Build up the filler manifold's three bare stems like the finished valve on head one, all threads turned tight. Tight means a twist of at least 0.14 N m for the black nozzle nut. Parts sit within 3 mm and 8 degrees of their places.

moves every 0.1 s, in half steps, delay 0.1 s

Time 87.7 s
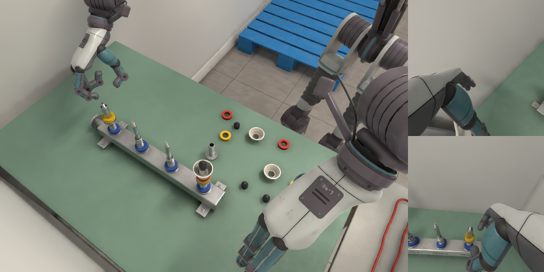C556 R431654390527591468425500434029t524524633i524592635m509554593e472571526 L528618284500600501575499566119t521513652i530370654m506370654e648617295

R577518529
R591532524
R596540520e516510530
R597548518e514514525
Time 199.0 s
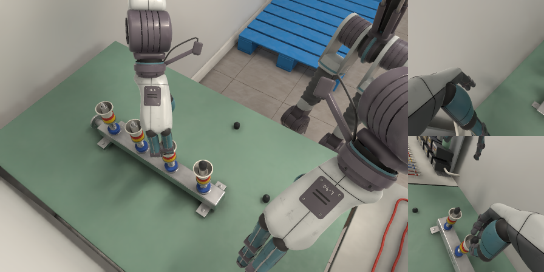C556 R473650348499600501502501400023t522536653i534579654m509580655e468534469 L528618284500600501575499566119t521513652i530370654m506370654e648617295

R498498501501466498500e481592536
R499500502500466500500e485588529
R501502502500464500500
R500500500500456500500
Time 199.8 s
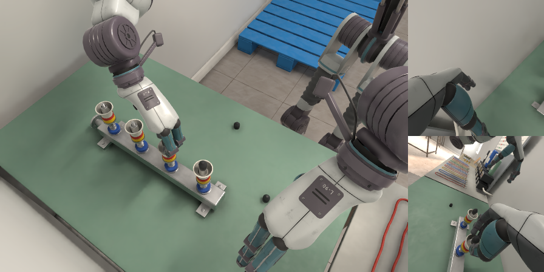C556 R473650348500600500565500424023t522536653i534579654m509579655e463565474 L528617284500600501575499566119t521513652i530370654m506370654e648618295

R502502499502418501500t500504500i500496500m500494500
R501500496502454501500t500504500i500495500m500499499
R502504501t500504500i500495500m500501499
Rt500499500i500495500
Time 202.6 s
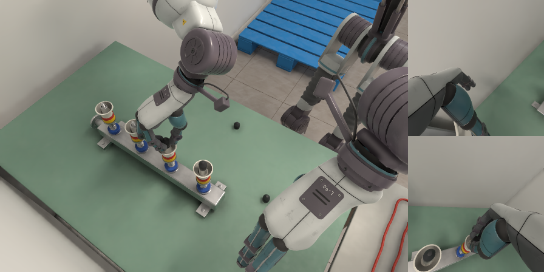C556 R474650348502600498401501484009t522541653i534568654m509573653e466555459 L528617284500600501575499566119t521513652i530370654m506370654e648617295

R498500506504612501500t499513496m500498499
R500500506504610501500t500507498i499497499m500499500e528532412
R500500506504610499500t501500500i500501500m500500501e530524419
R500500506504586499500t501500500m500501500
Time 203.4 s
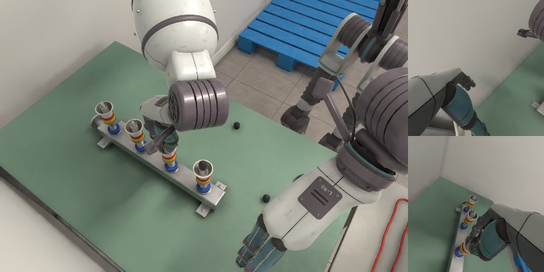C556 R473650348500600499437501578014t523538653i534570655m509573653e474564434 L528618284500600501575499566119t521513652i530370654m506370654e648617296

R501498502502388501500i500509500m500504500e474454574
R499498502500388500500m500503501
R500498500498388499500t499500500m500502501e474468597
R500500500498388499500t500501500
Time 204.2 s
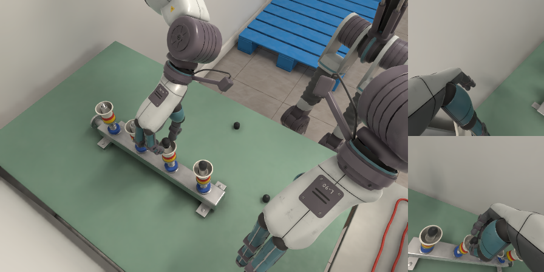C556 R473650348499600502429501430023t522536653i534579654m509579654e465550467 L528617284500600501575499566119t521513652i530370654m506370654e648617295

R500498500499426498500e499478537
R501498498499442498500
R500500500499450498500e503476503
R500500500498452499500
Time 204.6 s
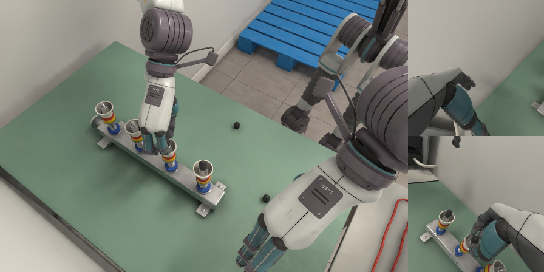C556 R474651348500600502472501404023t522536653i534579654m509579654e465546475 L528618284500600501575499566119t521513652i530370654m506370654e648617295

R500498500498454499500
R498498499500456500500
R501500498500456500500e492548512
R501500498501458498500e489582524
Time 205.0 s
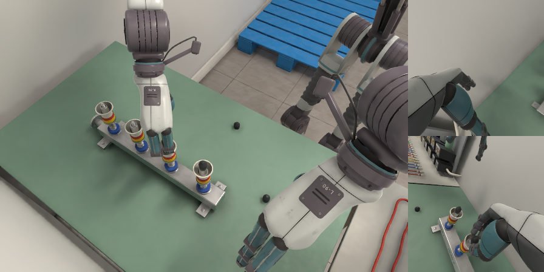C556 R473650348499600501505501400023t522536653i534579654m509579654e465543475 L528617284500600501575499566119t521513652i530370654m506370654e648618295

R498502501501458498500e490590520
R499500502499454498500e494592513
R502504501501442498500e498606499
R501498498500432500500e505610483
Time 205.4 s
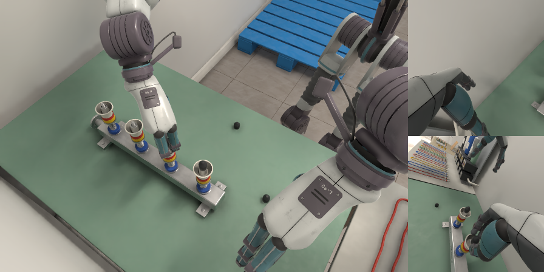C556 R474650348500600500538500408023t522536653i534579654m509579654e463561479 L528618284500600501575499566119t521513652i530370654m506370654e648618295

R502502499500422500500t500502500i500498500m500498500e512608458
R500504500502410501500t500504500i500496500m500496500e517586428
R501504498502410501500t500504500i500495500m500496500
R503502497502444501500t500504500i500495500m500496500
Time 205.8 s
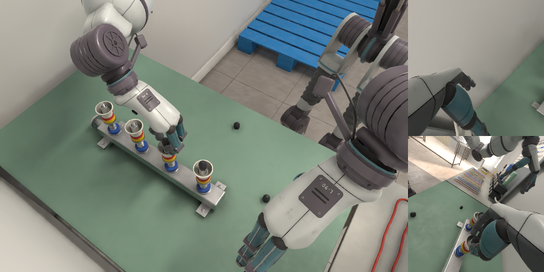C556 R474650348500600499584500446018t522539653i534576655m509577654e465583470 L528617284500600501575499566119t521513652i530370654m506370654e648617295

R501498498502480501500t500504500i500495500m500496500
Rt499499500i500495500m500496500
Ri500495500m500496500
Ri500494500m500501500
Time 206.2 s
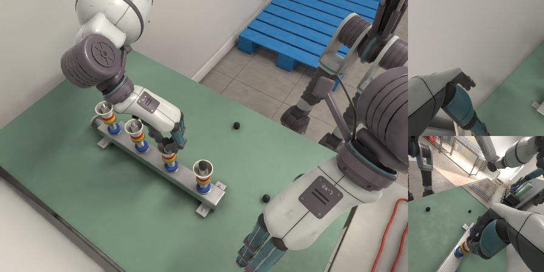C556 R474650348500600499592499461012t522540654i534572655m509573654e467585463 L528617284500600501575499566119t521513652i530370654m506370654e648617295

Ri500496500m500501500
R501502498502526501500t501507499i499498499m500497499
R498502499502566501500t501512497i498497498m500495498e490490564
R498500499499586502500m500495498e487470582
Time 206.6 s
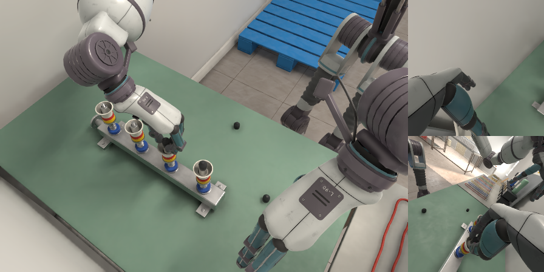C556 R474650348500600501586501448010t521539653i534568655m509571654e467585464 L528618283500600501575499566119t521513652i530370654m506370654e648618295

R498498499498582501500t501511497i499495498e489462574
R498500499496576499500t501511497i499493497m500494498
R496500499496570499500t501512497i498492497m500493497
R496498499498564501500t501513496e496464536
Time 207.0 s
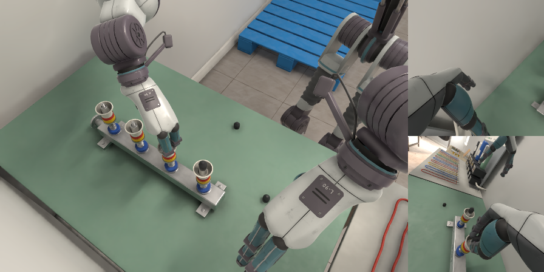C556 R474651348500600501541501409009t521541653i534569654m509571654e464579479 L528617284500600501575499566119t521513652i530370654m506370654e648618295

R496498501498560501500e496454522
R496498501498558501500
R496500501499558502500e500476506
R496500501499558502500
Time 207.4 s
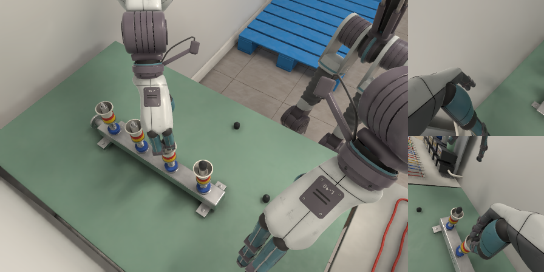C556 R474651348500600501498501400009t522541653i534569655m509571654e463571484 L528617284500600501575499566119t521513652i530370654m506370654e648618295

R496498501500560500500
R496500501500566500500
R496498501499574502500e500514471
R496498501499580502500
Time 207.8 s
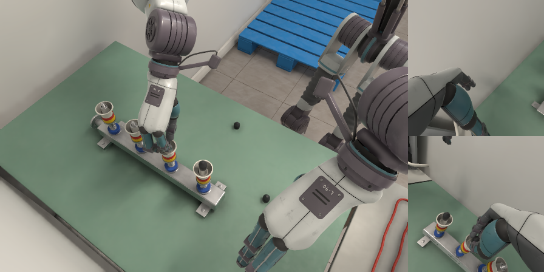C556 R474651348501600501453501412009t522541653i534570655m509571654e464572483 L528617284500600501575499566119t521513652i530370654m506370654e648617296

R496500501501590502500e505516435
R496498501502600501500
R498500501502604501500t499513496i499492497e512520403
R498500501501604502500
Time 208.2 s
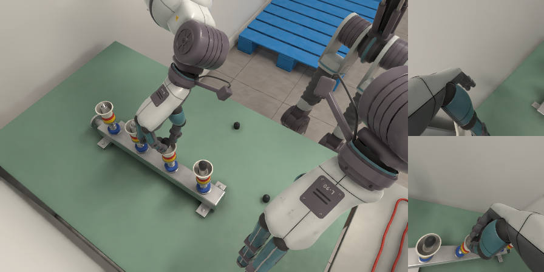C556 R474651348502600499408501462009t523540653i534569655m509570654e465576471 L528617284500600501575499566119t521513652i530370654m506370654e648617296

R499500504504604501500e524524397
R501500502504604499500t499511497i499496498m499496498e525494395
R501500502504604501500t500504499i499499499m500499499e527458393
R501498502504598501500t501500500i500501500m500501500e526474412
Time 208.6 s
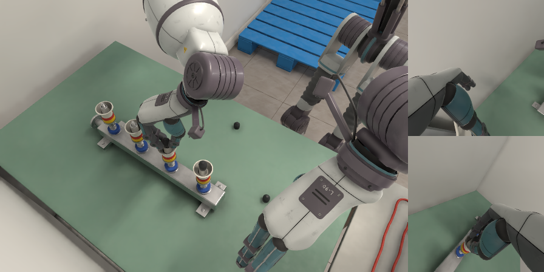C556 R473651348501600499407502538009t522540653i534568654m509570654e469579450 L528618284500600501575499566119t521513652i530370654m506370654e648617295

R501496502504560501500t501499500
R501504502502514499500i500501500m500501500
R499500502501460498500t500499500i500501500m500501500
R499500502500418500500t500498500i500503500m500503500e478462554
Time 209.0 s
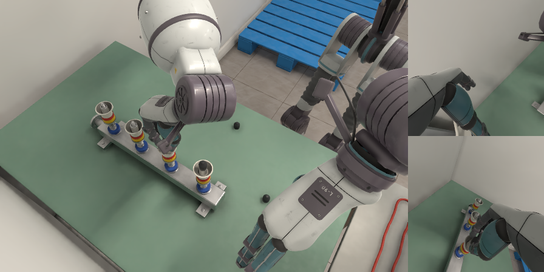C556 R473650348500600500424501564013t522538653i534570654m509572654e472577439 L528618284500600501575499566119t521513652i530370654m506370654e648618295

R499500502500398500500t500495499i500508500m500507500
R500498500500394500500i499509500e473460586
R500502500500394500500t499498500
R501500498498394499500t499501501e478474602
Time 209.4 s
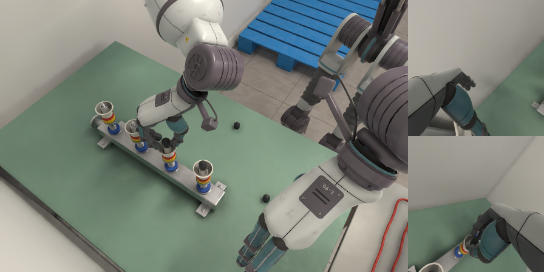C556 R473651348500600501400500497025t522533653i534578654m509578654e467569453 L528618284500600501575499566119t521513652i530370654m506370654e648618295

R500500500498394499500t500503501
R502498501498396499500t500503500e490482597
R502500501499404498500
R502498501497414497500e497482560
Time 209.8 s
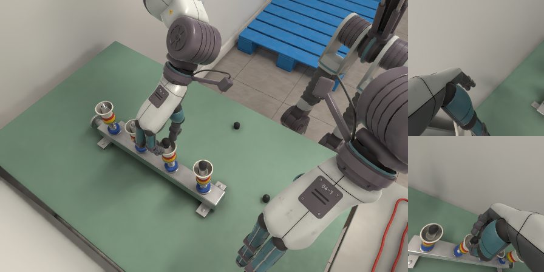C556 R473651348499600502430501429023t522536653i533580654m509579654e464564472 L528617284500600501575499566119t521513652i530370654m506370654e648618295

R502504501497424497500
R498500499499436498500
R499496498499444498500
R501498498499446498500e501482504
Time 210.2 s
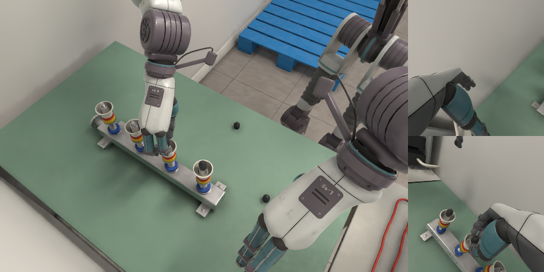C556 R473651348499600502475501403023t522536653i533580654m509579654e463560480 L528617284500600501575499566119t521513652i530370654m506370654e648618295

R502500501499448498500
R500498500499448498500
R499498498499450498500e499544502
R501500496498450499500e499572502
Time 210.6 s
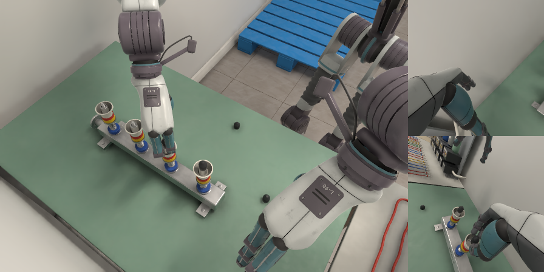C556 R473650348499600501514501401023t522536653i533580654m509579654e463559480 L528617284500600501575499566119t521513652i530370654m506370654e648618295

R501502498498446499500e502590492
R500502500501436498500e508602479
R500498500501428498500e514604460
R502504501502418499500t500503500i500498500m500498500e517582436
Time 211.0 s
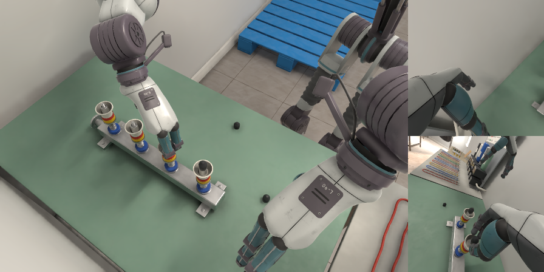C556 R473650348499600500555500416023t522536653i533580654m509579654e464577479 L528617284500600501575499566119t521513652i530370654m506370654e648617295

R502506499502410501500t500505500i500496500m500496500
R502498494500422500500
R503498497502458501500t500504500i500496500m500496500
R502500499t499500500i500496501m500496501
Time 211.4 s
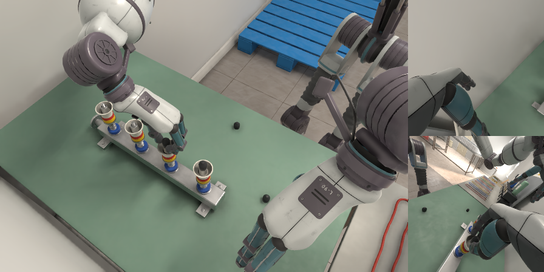C556 R474650347500600498590499456017t522539653i534576654m509576654e467589465 L528617284500600501575499566119t521513652i530370654m506370654e648617295

Ri500496500m500496500
Ri500495500m500495500
R501502498502512501500i500494500m500498500
R501502498502550501500i500495500m499500500e492494550
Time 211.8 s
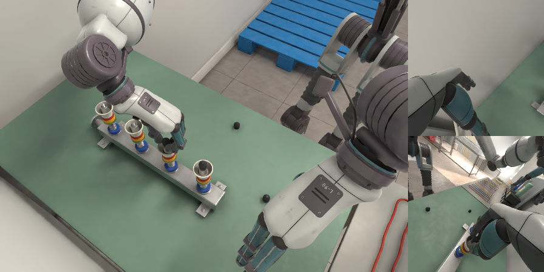C556 R474650347500600500592500460013t521538654i534571655m509571655e468588462 L528617284500600501575499566119t521513652i530370654m506370654e648617295

R498502499500582500500t500505499i500499499m500498499e487482582
R497498503498584499500t501512497i499498498m500496498e485450581
R498498501496576501500t502516495i498495497m500494497e484418562
R498498499496572501500t503515496i498493498m499492497e488418549
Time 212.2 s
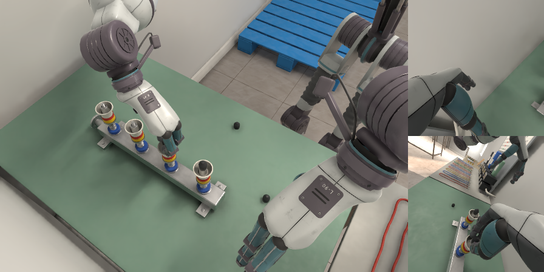C556 R474651348499600501559501419010t520540653i534571655m509571655e465583474 L528617284500600501575499566119t521513652i530370654m506370654e648617295

R500498500496564499500
R500496500498556499500i498492497
R498498501498554499500m500494497e498460514
R498498501499554502500e499454504
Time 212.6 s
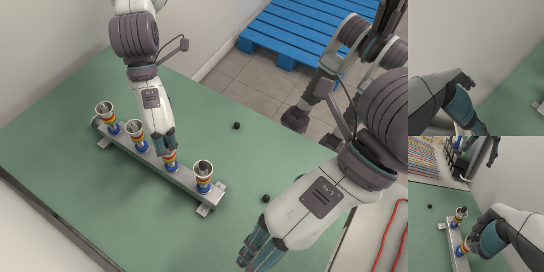C556 R474651348500600501521501402009t521541653i534570655m509570654e463570482 L528618284500600501575499566119t521513652i530370654m506370654e648618295

R499498502499554502500
R500498500500556500500
R500498500500556500500e500506494
R498498499499562502500
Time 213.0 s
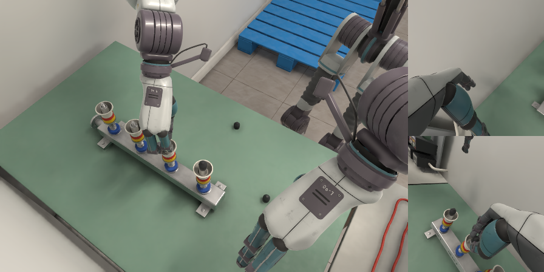C556 R474651348500600501475501403009t521541653i534571655m509570654e463565483 L528618284500600501575499566119t521513652i530370654m506370654e648617295

R498498499499572502500e501516475
R500498500500582500500
R498498499500592500500e504516437
R500498500499600502500
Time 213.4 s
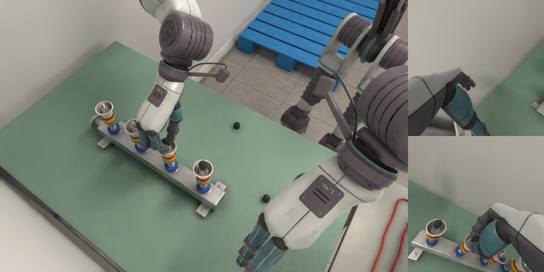C556 R474651348501600500428501431009t521541653i534571655m509569654e464569477 L528617284500600501575499566119t521513652i530370654m506370654e648617295

R500498500501602502500e512516403
R500498500502604501500
R500498500502604501500e524524397
R500498500504604501500t502511497i499494498m499496498e526506397
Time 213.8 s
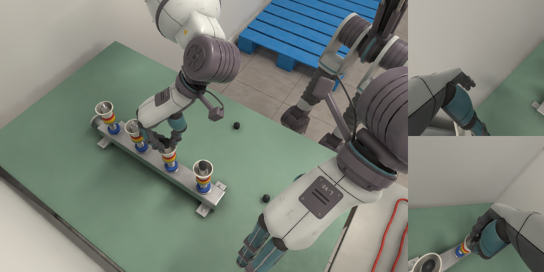C556 R473651348501600499400501500009t521541653i533570654m509569654e466574460 L528618284500600501575499566119t521513652i530370654m506370654e648617295

R502498501504604499500t501504499i500498499m500499499e528472396
R501498502504598499500t501500500i500501500m500501500e528480412
R500498500504562501500t500499500
R500502500502514501500i500502500m500501500
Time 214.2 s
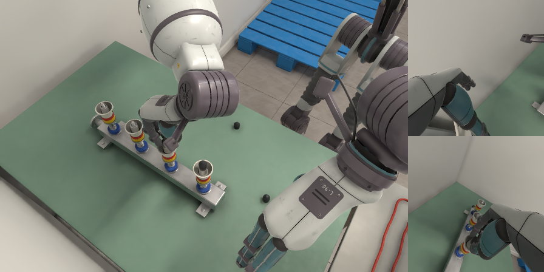C556 R473651348500600499425501566012t520539654i534571654m509570654e471573440 L528617283500600501575499566119t521513652i530370654m506370654e648617295

R499500502501458498500t501499500m500501500e489478522
R499500502501418498500t501498500i500504500m500503500
R500498500500400500500t501495499i500507500m500509500e474460574
R500500500500394500500
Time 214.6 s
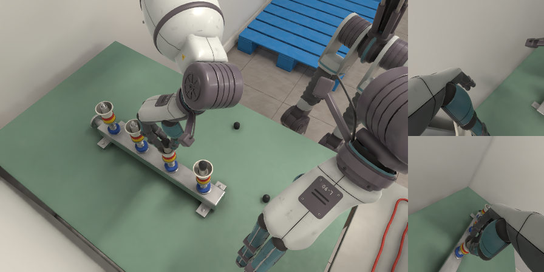C556 R473651348501600500406500535016t521537654i534574654m509573654e470570443 L528617284500600501575499566119t521513652i530370654m506370654e648618295

R500500500500394500500t500498499e476468595
R499502502500396500500t500502500
R500498500498394499500e483478601
R502500501499396498500
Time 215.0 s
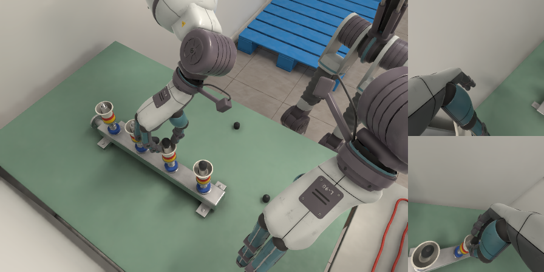C556 R473651348499600502405500468025t522534653i534579654m509580654e465563461 L528617284500600501575499566119t521513652i530370654m506370654e648617296

R500500500497406497500e493484579
R500498500497416497500
R500498500499424498500
R502502501499436498500
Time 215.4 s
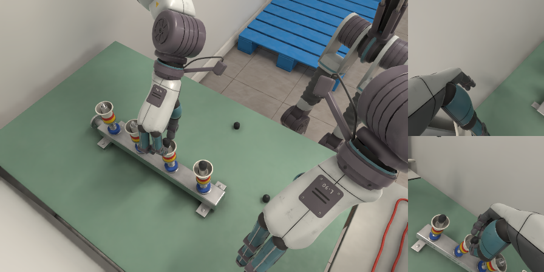C556 R474651348499600501454501411023t522536653i534579654m509580654e464559477 L528617284500600501575499566119t521513652i530370654m506370654e648617295

R498500499499446498500e501478511
R498498499499450498500
R501498498499450498500
R501500498499450498500
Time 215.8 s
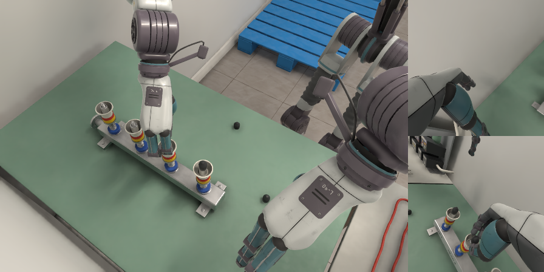C556 R474651348499600501493501400023t522536653i534579654m509580654e464555479 L528617284500600501575499566119t521513652i530370654m506370654e648617295

R499500498499452498500e498542501
R499500498501452498500e498570508
R500502500501450498500e499588502
R500500500501440498500e503598488
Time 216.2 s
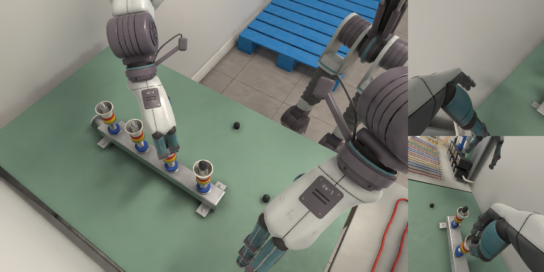C556 R474651348499600500530501405023t522536653i534579654m509580654e463563480 L528618284500600501575499566119t521513652i530370654m506370654e648617295

R502500501501430498500e509606469
R502502499500422500500t500501500i500499500m500498500e515596448
R501502498502414501500t500504500i500496500m500496500
R501502496502414501500
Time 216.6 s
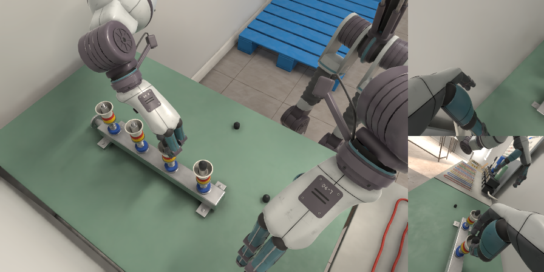C556 R474651348499600499574500433022t522537653i534579654m509579654e465584474 L528617284500600501575499566119t521513652i530370654m506370654e648618295

R503500497502446501500t500504500i500496500m500496500
Rt499499500i500496500m500496500
R500498500502498501500t499499500i500496500m500496500
R500500500502500501500i500496500m500496500
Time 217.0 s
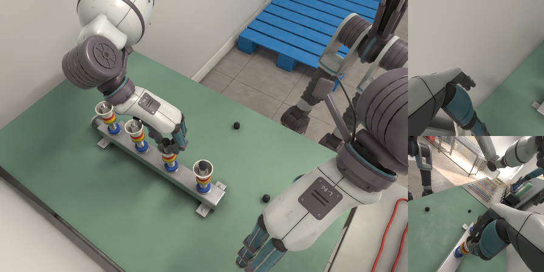C556 R474651347500600499592500461016t522538653i534574654m509574654e467587463 L528618283500600501575499566119t521513652i530370654m506370654e648617295

Ri500495500m500496500
Ri500495500m500496500
Ri500495500m500495500
R498502499500526500500t500505499i499499499m500500499
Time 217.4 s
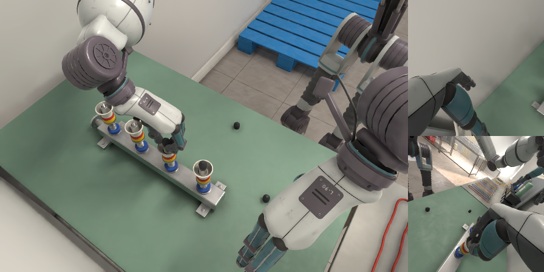C556 R474651347500600500592500461012t521536653i534568655m509569655e467587462 L528618284500600501575499566119t521513652i530370654m506370654e648617295

R496502501500566500500t501510498i499498499m500499499e489490566
R495500503500586500500t501515496i498496498m500497498e485470585
R498498501498586501500t502515496i498493497m499494497e486454577
R498500499498580501500t501512497e487426559
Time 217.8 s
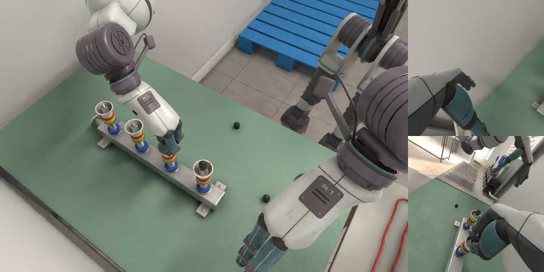C556 R474651347500600501564501423009t521540653i534570655m509570654e465584472 L528617284500600501575499566119t521513652i530370654m506370654e648617295

R498498499496570499500e491412539
R498498501496558499500
R498498501498554501500e497452516
R498498501499552502500e498452506
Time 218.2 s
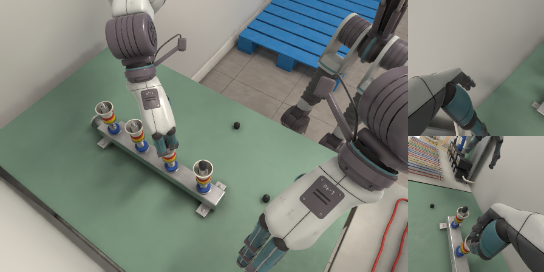C556 R474651347500600501520501402009t521540653i534569654m508569654e463569481 L528617284500600501575499566119t521513652i530370654m506370654e648617295

R498498501500552500500e500458500
R498498501500552500500
R498500501499554502500
R498500501499556502500
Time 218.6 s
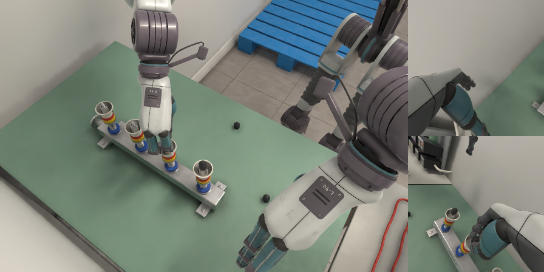C556 R474651348500600501482501402009t521540653i534570654m508569654e463562482 L528617284500600501575499566119t521513652i530370654m506370654e648617295

R498498501498564501500e500516485
R498498501499574502500
R498498499500582500500e502516451
R498500499500592500500
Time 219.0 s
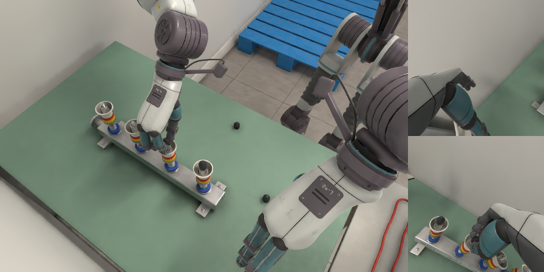C556 R474651348500600500443501418009t521540653i534570655m508568653e463565478 L528617284500600501575499566119t521513652i530370654m506370654e648617295

R498500499500602500500i498491497m500496498e509516413
R499500502502604501500
R500498500504604501500e520520395
R500500500504604501500e526524397
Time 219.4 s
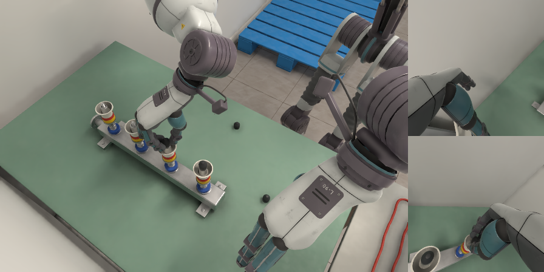C556 R473651348502600499403501477009t521539653i534569655m508568653e465570462 L528617284500600501575499566119t521513652i530370654m506370654e648618295

R502500501504604501500t501508498i499495498m500498499e528496396
R502500501502604501500t501502500i500500499m500499500e530472398
R502500501502588501500t501500500i500501500m500501500e527484422
R502498501504548499500t501500500i500502500
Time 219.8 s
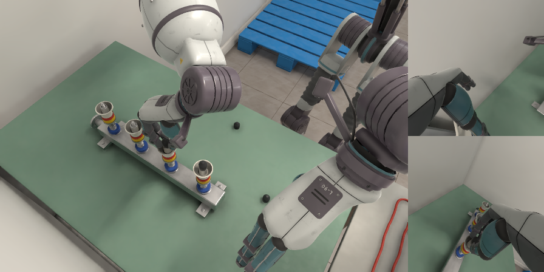C556 R473651348500600499419501559010t520538654i534569654m508569654e470570442 L528618284501600501575499566119t521513652i530370654m506370654e648618295

R502500501502498499500t501500499m500501499
R500502500502444499500t501499499i500502500
R498500499500410500500t501496500i500504501m500504500e477462558
R500500500500398500500t501495500i500508500m500510501
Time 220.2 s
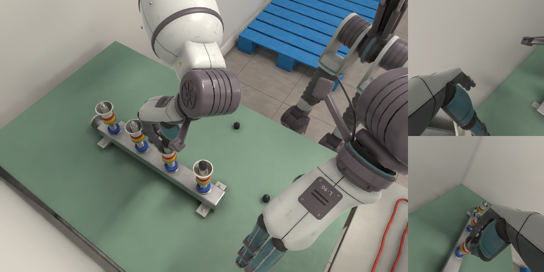C556 R473651348500600501411500546014t521537653i534572654m508570653e471569440 L528618284500600501575499566119t521513652i530370654m506370654e648617296

R502500501500396500500t501496500i500507500e474464588
R500500500498394499500t500499500
R500498500499394498500t500502500e480476603
R500500500499396498500t500504500
